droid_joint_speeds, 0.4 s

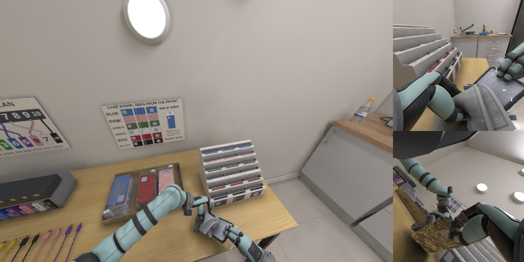R joints 27 58 -89 117 -88 -53 149, 297 -81 100, 55 62 -57, 35 45 82, 6, tips 12 28 105, 20 46 105, 7 46 105. L joints 19 19 -35 97 78 -68 30, 364 -20 59, -41 -51 -76, -80 60 3, 11, tips 5 -11 104, 17 -34 102, 4 -37 104. Torso joints 327. Base. Head 6 32. Camera 108 9 675, 82 9 -57, 11 -99 -1

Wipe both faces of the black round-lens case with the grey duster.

[0.00, 0.00, 0.00, 0.00, 0.01, 0.00, -0.01, 1.00, 0.000, 0.000, 0.000, 0.000, 0.000, 0.000, 0.000, 0.000, 0.000, -0.17, 0.00, -0.12, 0.62, -0.29, -0.26, 0.60, 1.00, 0.000, 0.000, 0.000, 0.000, 0.000, 0.000, 0.000, 0.000, 0.000, -0.001, 0.000, 0.000, 0.000, 0.00, 0.00]
